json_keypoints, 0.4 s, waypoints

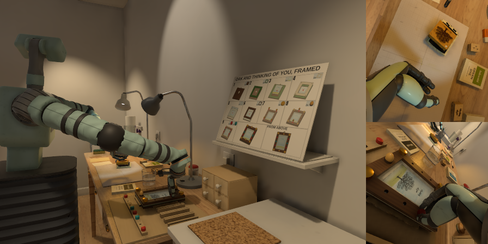R 554 -262 46, 0 0 -100, 18 98 0, 9, tips 12 25 104, 18 46 105, 4 45 105. L 446 241 112, 90 -15 -42, 33 -41 85, 13, tips 10 -16 105, 17 -43 105, 3 -42 105. Base. Camera 198 -1168 445, 41 91 -9, 91 -41 -1
{"right": {"points": [554.6, -261.4, 165.7, 551.7, -276.0, 45.8, 556.9, -247.9, 45.7], "thumb": [12.3, 24.6, 104.4], "index": [18.3, 46.2, 105.0], "middle": [3.5, 45.3, 104.6]}, "left": {"points": [338.7, 259.3, 162.5, 451.8, 234.4, 126.7, 440.8, 248.1, 98.2], "thumb": [10.0, -16.3, 105.0], "index": [17.2, -43.1, 105.5], "middle": [2.7, -41.6, 104.8]}, "base": [0.0, 0.0, 0.000]}

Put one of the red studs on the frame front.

{"right": {"points": [553.6, -261.8, 166.4, 550.7, -279.2, 46.4, 556.7, -244.1, 46.5], "thumb": [12.4, 20.7, 104.7], "index": [18.2, 50.2, 105.3], "middle": [3.7, 48.2, 104.8]}, "left": {"points": [338.8, 258.9, 162.3, 451.9, 234.0, 126.6, 441.1, 247.7, 98.4], "thumb": [10.0, -16.1, 105.0], "index": [17.2, -42.4, 105.2], "middle": [3.1, -41.0, 104.6]}, "base": [-0.1, -0.3, -0.001]}
